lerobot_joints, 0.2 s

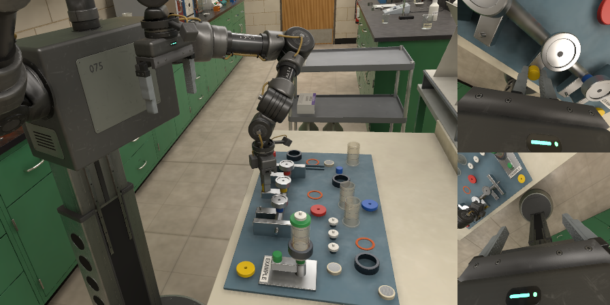R joints 135 9 -86 124 -69 42 -144, 315 -33 496, 0 0 -100, 0 -100 0, 110. L joints 78 51 -122 130 -61 -32 28, 312 327 73, 0 1 -100, 71 -70 0, 23. Torso joints 846. Camera 826 -561 738, -52 72 -46, 83 55 -9
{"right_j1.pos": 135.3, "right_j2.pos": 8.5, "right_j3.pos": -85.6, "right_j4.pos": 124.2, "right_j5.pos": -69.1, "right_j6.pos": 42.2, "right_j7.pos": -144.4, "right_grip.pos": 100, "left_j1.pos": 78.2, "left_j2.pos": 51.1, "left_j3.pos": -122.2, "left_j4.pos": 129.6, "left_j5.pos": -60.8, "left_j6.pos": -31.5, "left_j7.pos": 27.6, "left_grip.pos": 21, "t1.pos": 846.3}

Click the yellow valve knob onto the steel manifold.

{"right_j1.pos": 135.3, "right_j2.pos": 8.5, "right_j3.pos": -85.7, "right_j4.pos": 124.0, "right_j5.pos": -69.2, "right_j6.pos": 42.2, "right_j7.pos": -144.6, "right_grip.pos": 100, "left_j1.pos": 77.1, "left_j2.pos": 51.3, "left_j3.pos": -122.0, "left_j4.pos": 128.4, "left_j5.pos": -59.6, "left_j6.pos": -31.6, "left_j7.pos": 25.9, "left_grip.pos": 11, "t1.pos": 846.2}
